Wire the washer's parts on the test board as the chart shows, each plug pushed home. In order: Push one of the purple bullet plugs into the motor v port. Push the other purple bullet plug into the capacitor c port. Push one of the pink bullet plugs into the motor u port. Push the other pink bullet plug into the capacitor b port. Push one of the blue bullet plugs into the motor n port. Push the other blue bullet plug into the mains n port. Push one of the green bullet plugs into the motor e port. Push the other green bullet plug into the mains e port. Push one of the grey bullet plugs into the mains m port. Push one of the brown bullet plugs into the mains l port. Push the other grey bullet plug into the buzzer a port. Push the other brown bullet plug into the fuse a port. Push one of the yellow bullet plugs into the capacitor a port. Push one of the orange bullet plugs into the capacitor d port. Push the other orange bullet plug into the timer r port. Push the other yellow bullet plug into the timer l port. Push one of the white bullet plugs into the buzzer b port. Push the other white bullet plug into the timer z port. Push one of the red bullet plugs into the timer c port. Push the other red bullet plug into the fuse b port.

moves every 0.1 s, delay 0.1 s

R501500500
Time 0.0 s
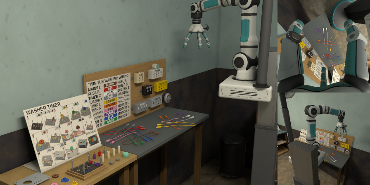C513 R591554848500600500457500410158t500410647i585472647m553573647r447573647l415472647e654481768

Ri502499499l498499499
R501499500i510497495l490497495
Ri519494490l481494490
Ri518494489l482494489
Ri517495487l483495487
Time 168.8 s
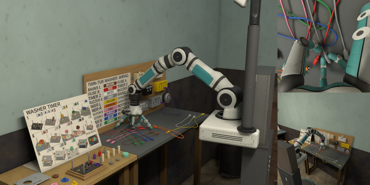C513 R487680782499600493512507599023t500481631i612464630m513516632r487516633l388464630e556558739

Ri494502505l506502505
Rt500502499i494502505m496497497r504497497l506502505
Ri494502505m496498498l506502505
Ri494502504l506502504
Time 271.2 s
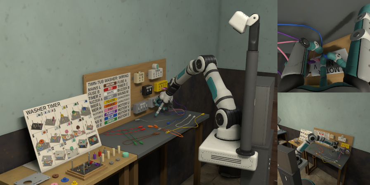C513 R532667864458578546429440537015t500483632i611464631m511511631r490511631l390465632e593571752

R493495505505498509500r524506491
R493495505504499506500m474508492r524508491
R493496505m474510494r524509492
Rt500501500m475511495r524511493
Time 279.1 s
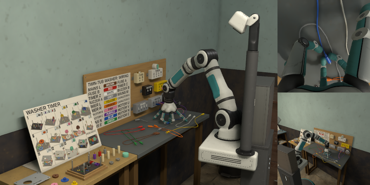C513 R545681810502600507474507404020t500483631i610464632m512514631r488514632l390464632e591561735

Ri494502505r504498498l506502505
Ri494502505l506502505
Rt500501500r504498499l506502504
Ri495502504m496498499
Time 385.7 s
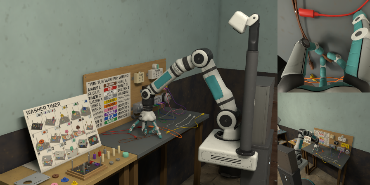C513 R507680753497600493543507590017t500486630i602467637m512512631r487513631l398467637e581558717

R502496500l507502504
R501491500t500496503i513496491m498502502r503501502l491497494
R501486500i515495489l488496491
R501480500t500495503m497502501r504502501l488496491
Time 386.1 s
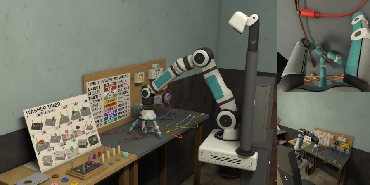C513 R507677753497600494543507590019t500484632i609465632m512513633r487514634l393465634e582557716

R501478501t500498501i504499496l494498494
R501480501t500501500i501500499m496501499r505500498l497499497
R501485501t500501500m495501499
R501491500r505500498
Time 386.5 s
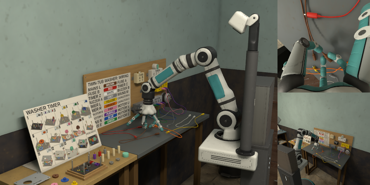C513 R507670753497600494543507590021t500483633i613464629m512515634r488514634l388464629e585555714

Rm495500498
Rr506500497
Rm494499497
R501497500500499500500r506499497
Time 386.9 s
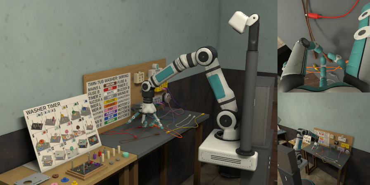C513 R507668753497600494543507590021t500483633i613464629m512515634r488514634l387463629e586555714

R500483499502496499500m494498497r507499497
R499468499505492499500m493498497
R499455498507487498500
R499449498508484497500
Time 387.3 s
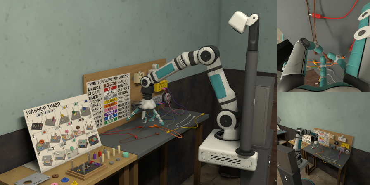C513 R507656753499600500532500595020t500483633i613464629m512515634r488514633l387463629e590553710

R499448499508481498500m493498496r508499496
R500450500508478498500m492498496
R502452501508476499500
R502454502508475500500m492497496
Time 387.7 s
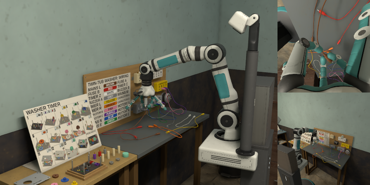C513 R506637753500599511505489599020t500483633i613464629m511515633r488514633l387463629e595551706

R503456504508474501500r509499496
R504457506508473501500
R507458510508473502500m491497496
R508460514507474503500
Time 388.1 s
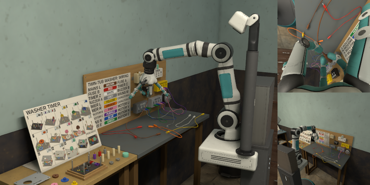C513 R507616756490597523462475589019t500483633i613464629m511514633r489514633l387463629e607548701

R511464521507475504500r510499496
R514470527507477504500
R517480534506481504500m490498495
R519490540505484505500
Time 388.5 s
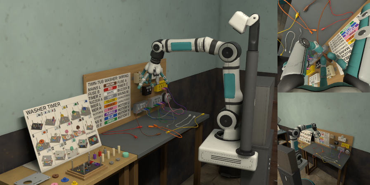C513 R511603765477594526438466570019t500483633i613464629m511514633r489514633l387463629e613548698

R522502547505487505500
R523511551505490504500r511500495
R523520551504493504500
R521527550503495504500
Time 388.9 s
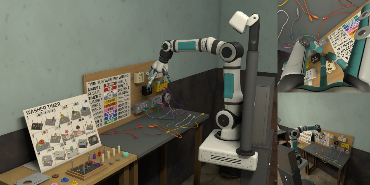C513 R521607788465590526429456555019t500483633i613464629m511514633r489514633l387463629e614548699

R519533548503496504500m489498494
R516537546504498504500r512500495
R513539544504499503500
R509541543503499503500
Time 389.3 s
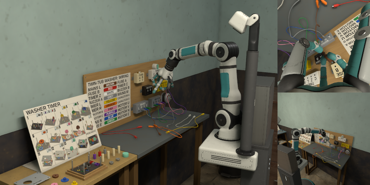C513 R527622809459586529429450550019t500483633i613464629m511514633r489514633l387463629e609549708

R503542542502499503500
R498542542502500503500m488498495
R490540539502500503500r513500495
R483536535502500502500
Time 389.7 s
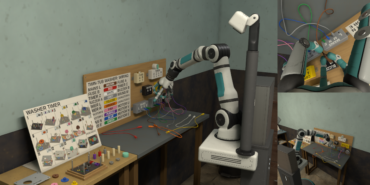C513 R526640828455584530431446548019t500483633i613464629m511514633r489514633l387463629e601554724

R478528527502500501500t500500499m488498494
R477519520
R482509512m487498494
R487503507
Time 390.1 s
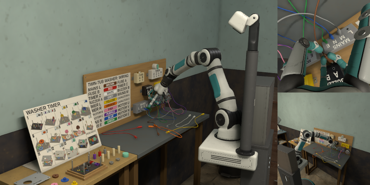C513 R518650837454583531431445547019t500483632i613464629m511514633r489514633l387463629e594560736

R491499505r513499494
R493498504m487498493r514499494
R496497502
R499497500t500501500
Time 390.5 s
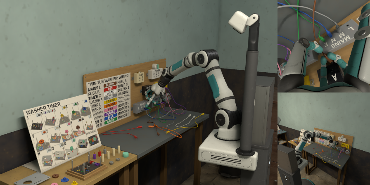C513 R515650839454583531431444547019t500483632i613464629m511514633r489514633l387463629e592561737

R501495498
R502493497501500501500m486498493
R502491497501500502500t500501500
R502490497501500502500r514500493
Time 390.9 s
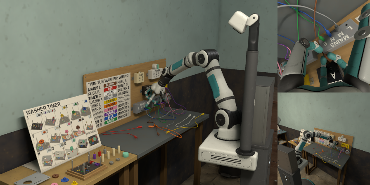C513 R515648839454583532432444547019t500483632i613464629m511514633r489514633l387463629e593561737

R501490498501500502500
R501490498t500500501m485498493r515500493
R503493497501500501500t500499502
R506494494t500498502
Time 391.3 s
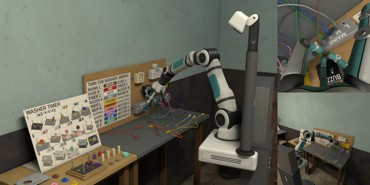C513 R515645838452582533433442546018t500485631i613464629m511514634r489514634l387463629e594559735

R510493488502500499500t500497503
R511493482503500497500t500497502m485498491
R505503476503500495500r515499492
R497513473503500492500m485498491r515498491
